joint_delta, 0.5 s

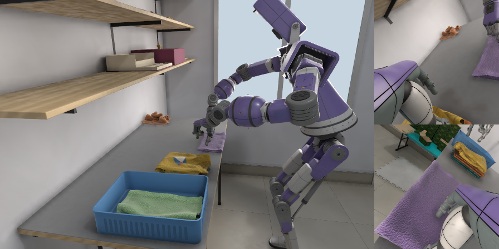R joints 97 40 -110 78 127 -39 -78, 485 -131 21, 0 0 -100, 3 100 0, 38, tips 15 11 124, 15 83 126, 6 44 74, -10 40 66. L joints 46 71 -38 107 84 -35 -20, 489 271 144, 16 -13 -98, -76 62 -21, 31, tips 15 -15 124, 15 -79 125, 7 -43 74, -10 -40 66. Torso joints 453. Base. Camera 320 1302 569, 21 -92 -32, -98 -21 -3

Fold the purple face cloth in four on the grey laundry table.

R494496502496497504500484t501516499i501488499m500500498r500500498 L500499500499501500499499t500500500i500500500m500500500r500500499
